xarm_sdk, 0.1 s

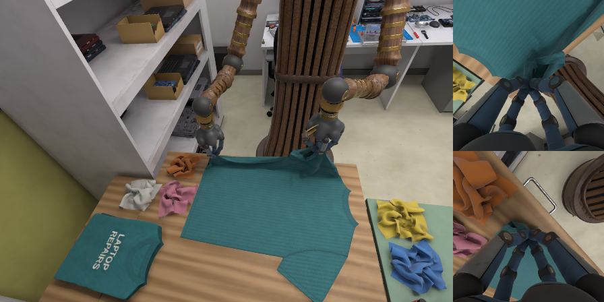R 575 -396 869, 0 0 -100, -8 100 0, 1, tips 0 -11 181, 11 1 181, 0 10 182, -14 2 181. L 551 74 960, 0 1 -100, 8 -100 -1, 8, tips 0 16 178, 13 1 180, 1 -11 179, -13 1 178. Base. Camera 1244 -49 1699, -62 -26 -74, -26 96 -11
right.set_servo_cartesian([575.4, -396.1, 869.1, 180.0, 0.2, -175.7])
right.set_gripper_position(6)
right.move_thumb(0.0, -11.4, 180.5)
right.move_index(10.9, 0.6, 181.0)
right.move_middle(-0.2, 9.5, 181.6)
right.move_ring(-14.1, 2.1, 181.3)
left.set_servo_cartesian([551.0, 74.5, 959.7, -179.7, 0.1, 4.6])
left.set_gripper_position(33)
left.move_thumb(0.0, 16.0, 178.0)
left.move_index(12.7, 1.5, 179.8)
left.move_middle(0.6, -11.3, 179.2)
left.move_ring(-13.0, 1.1, 178.5)
base.move(0.0, 0.0, 0.0)

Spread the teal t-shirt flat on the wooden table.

right.set_servo_cartesian([575.9, -396.0, 868.6, 180.0, 0.1, -175.7])
right.set_gripper_position(0)
right.move_thumb(0.0, 5.7, 170.7)
right.move_index(-12.5, 0.4, 166.1)
right.move_middle(0.0, -14.3, 167.2)
right.move_ring(10.8, -0.1, 166.7)
left.set_servo_cartesian([551.4, 74.7, 959.5, -179.7, 0.1, 4.7])
left.set_gripper_position(0)
left.move_thumb(0.0, 5.5, 172.1)
left.move_index(-7.8, 0.3, 167.1)
left.move_middle(0.2, 8.3, 167.0)
left.move_ring(5.1, -0.3, 168.0)
